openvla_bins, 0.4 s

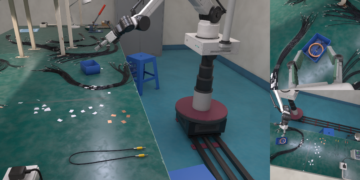R -231 -273 1482, -74 49 47, 30 -39 87, 70. Base. Camera 534, 0 -91 -41

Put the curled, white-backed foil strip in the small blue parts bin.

130 127 126 128 128 128 141 128 128 128
